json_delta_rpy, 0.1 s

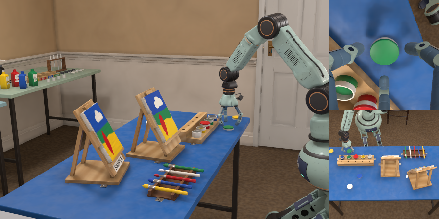R 340 -309 37, -1 0 -100, -25 97 0, 69, tips 0 -42 147, 37 22 146, -37 21 146. Base. Camera 427 1634 608, 12 -96 -25, -99 -12 -1

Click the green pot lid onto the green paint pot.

{"arm": {"position": {"x": 0.2, "y": -0.3, "z": -6.7}, "grip": 0.48}}
